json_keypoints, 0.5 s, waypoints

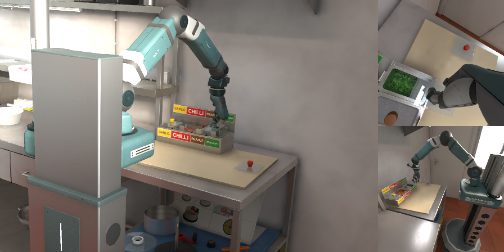R 660 -23 941, 21 57 -79, -23 -76 -61, 0, tips 36 51 117, 21 42 64, 4 43 115. Base. Camera -958 -843 1395, 84 48 -25, 51 -86 5
{"arm": {"points": [634.5, -91.1, 1036.1, 662.4, -15.2, 946.9, 657.8, -30.4, 934.8], "thumb": [36.1, 51.3, 116.7], "index": [20.6, 41.9, 63.8], "middle": [4.5, 43.1, 114.7]}, "base": [0.0, 0.0, 0.000]}

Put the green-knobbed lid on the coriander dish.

{"arm": {"points": [648.6, -86.9, 1036.6, 676.8, -11.1, 947.4, 672.1, -26.3, 935.3], "thumb": [30.9, 49.8, 117.9], "index": [20.9, 41.0, 64.5], "middle": [4.8, 42.5, 113.8]}, "base": [-0.1, 0.0, 0.000]}
